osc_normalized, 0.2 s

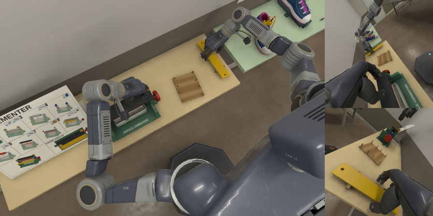R 547 -272 869, 0 0 -100, 0 100 0, 62, tips 15 8 125, 24 86 126, 7 85 125, -10 40 66, -21 39 59. L 454 196 1049, 0 0 -100, -8 100 0, 35, tips 15 -22 124, 23 -72 125, 6 -72 125, -10 -40 66, -22 -39 59. Base. Camera 135 291 1908, 26 -18 -95, -50 -86 2

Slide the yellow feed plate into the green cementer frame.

[-0.001, -0.001, -0.040, 0.000, 0.000, 0.000, -0.30, 0.000, 0.000, 0.000, 0.000, 0.000, 0.000, 0.000, 0.000, 0.000, 0.000, 0.000, 0.000, 0.000, 0.000, 0.000, 0.000, 0.000, 0.000, 0.000, 0.000, 0.000, 0.25, 0.000, 0.000, 0.000, 0.000, 0.000, 0.000, 0.000, 0.000, 0.000, 0.000, 0.000, 0.000, 0.000, 0.000, 0.000, 0.000, 0.000, 0.000]
